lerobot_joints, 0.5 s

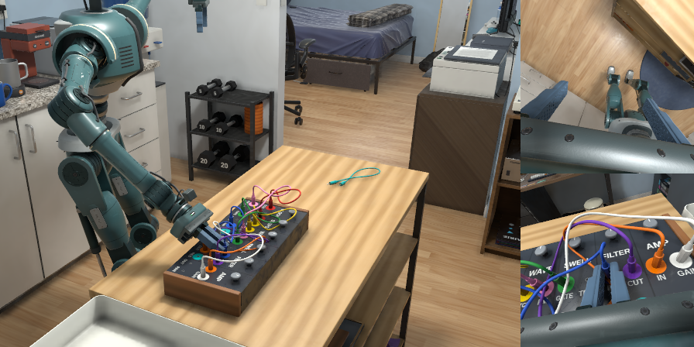R joints 49 78 -95 76 -36 -22 142, 483 -633 880, 79 -34 -50, -40 -92 0, 11. L joints -21 126 52 116 -49 96 -129, 330 253 1266, 0 0 -100, 0 -100 0, 110. Torso joints 479. Base. Camera 623 -1843 1621, -3 91 -41, 100 4 1
{"right_j1.pos": 48.9, "right_j2.pos": 78.3, "right_j3.pos": -95.2, "right_j4.pos": 75.8, "right_j5.pos": -35.7, "right_j6.pos": -22.1, "right_j7.pos": 142.0, "right_grip.pos": 10, "left_j1.pos": -20.8, "left_j2.pos": 125.6, "left_j3.pos": 51.9, "left_j4.pos": 115.9, "left_j5.pos": -48.8, "left_j6.pos": 95.9, "left_j7.pos": -129.4, "left_grip.pos": 100, "t1.pos": 479.2, "forward.pos": 0.0, "left.pos": 0.0, "turn_left.pos": 0.0}

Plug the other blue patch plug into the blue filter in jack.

{"right_j1.pos": 47.4, "right_j2.pos": 78.3, "right_j3.pos": -94.0, "right_j4.pos": 75.4, "right_j5.pos": -40.9, "right_j6.pos": -22.2, "right_j7.pos": 146.5, "right_grip.pos": 20, "left_j1.pos": -20.8, "left_j2.pos": 125.6, "left_j3.pos": 51.9, "left_j4.pos": 116.0, "left_j5.pos": -48.8, "left_j6.pos": 95.8, "left_j7.pos": -129.4, "left_grip.pos": 100, "t1.pos": 479.5, "forward.pos": 0.0, "left.pos": 0.1, "turn_left.pos": 0.0}
